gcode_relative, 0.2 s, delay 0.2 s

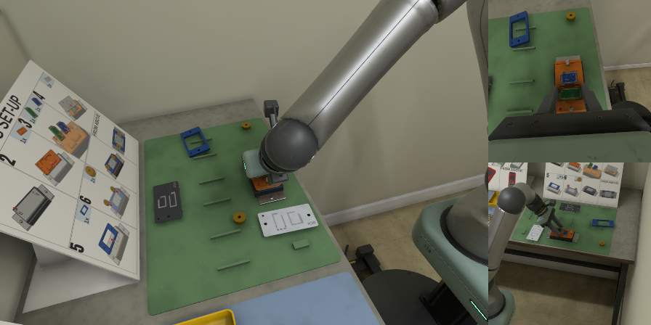R 457 -224 45, 0 -63 -78, -100 0 -1, 43. Camera 596 238 498, -15 -73 -67, -97 26 -6

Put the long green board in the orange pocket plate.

G91 G1 X0.0 Y0.0 Z0.0 A0.0 B0.0 C0.0 S40.3
